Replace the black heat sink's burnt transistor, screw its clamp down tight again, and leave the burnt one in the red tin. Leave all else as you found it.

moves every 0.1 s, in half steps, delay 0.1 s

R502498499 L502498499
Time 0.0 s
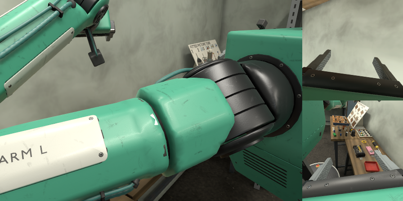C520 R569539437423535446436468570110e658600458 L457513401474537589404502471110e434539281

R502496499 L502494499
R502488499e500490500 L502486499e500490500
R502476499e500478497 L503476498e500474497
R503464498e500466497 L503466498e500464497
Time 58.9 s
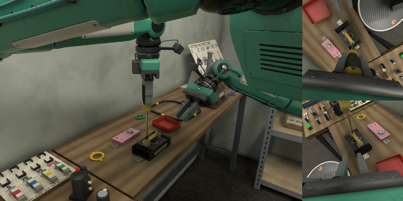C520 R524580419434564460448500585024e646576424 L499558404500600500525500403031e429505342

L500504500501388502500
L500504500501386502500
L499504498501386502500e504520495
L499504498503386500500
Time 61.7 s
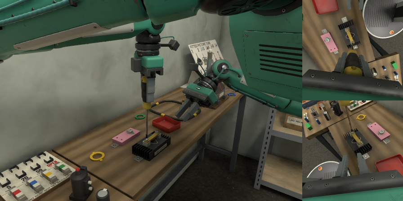C520 R524580419434564460448500585024e646576424 L498557403500600500528500404031e429505342

L500498497499610498500
L500498497500612500500e497478502
L500498497500612500500
L500498497498612501500
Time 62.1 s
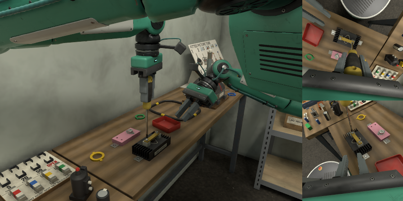C520 R523580419434564460448500585024e646576424 L498557403500600500449500414031e429501343

L502498499497612500500
L500496500499614498500
L500498500499608498500
L499508498500582500500
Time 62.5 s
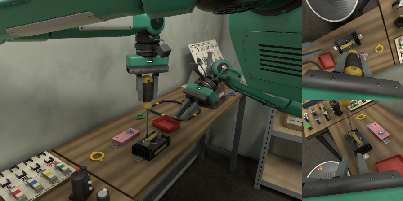C520 R523580419434564460448500585024e646576424 L498557403500600500402500481031e428498343

L502516499500552500500
L502512499500526500500
hold
hold
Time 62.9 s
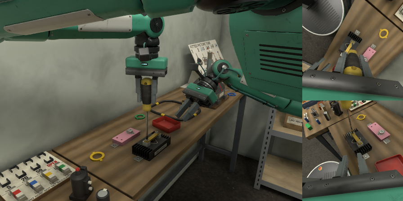C520 R524580419434564460448500585024e646576424 L498558403500600500403500524031e428498343

L502504499500454500500
L503504498500408500500e503512500
L503504498501390502500
L503504498501390502500
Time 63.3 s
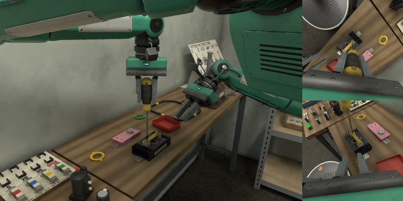C520 R524580419434564460448500585024e646576424 L498558403500600500400500493031e428499343

L504504499501388502500
L504504499501388502500
L503504500503388500500e503516498
L502504499503388500500
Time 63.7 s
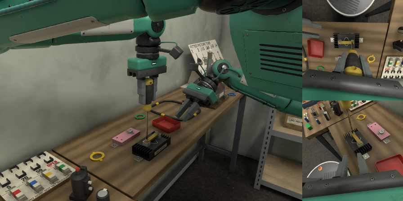C520 R524580419434564460448500585024e646576424 L498558403499600500436499423031e429503343

L503504500503388500500
L503504500503388500500
L501504502503388500500e503518498
L500504500502388499500
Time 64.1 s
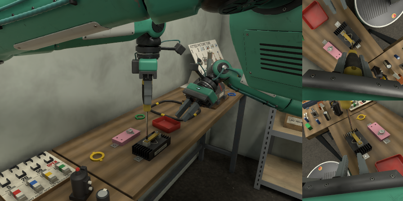C520 R524580419434564460448500585024e646576423 L499558404499600500512500401031e430506342

L500504500503388500500
L502504499501390502500
L500504500501388502500
L500504500501388502500e505518496
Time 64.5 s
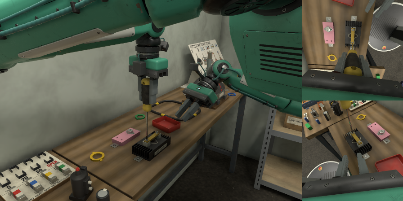C520 R524580419434564460448500585024e646576424 L498558404500600500580500439031e431510342

L499504498503388500500
L500504497503388500500
L500504497501388502500
L500504497500388500500e506518498
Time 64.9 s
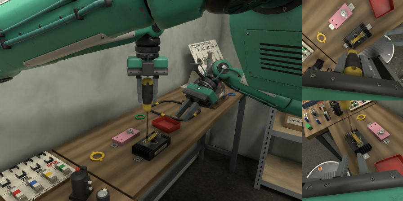C520 R524580419434564460448500585024e646576423 L498558404500600500599500516031e432514340

L500504497500388500500
L500504497500388500500
L502504496501388502500
L502502496503398500500
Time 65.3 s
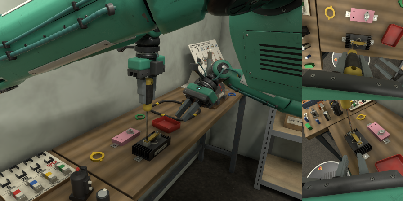C520 R524580419434564460448500585024e646576424 L498558404500600500556500583031e433518340

L502496496500450500500
L502488499499508498500
L502488499499560498500
L503494498497594500500
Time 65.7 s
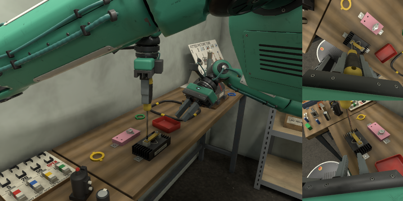C520 R523580419435564460448500585024e646576424 L498557404500600500523500597031e434520340

L504498499497610500500e490474507
L503496500499612498500
L503496500499612498500
L503498498500612500500
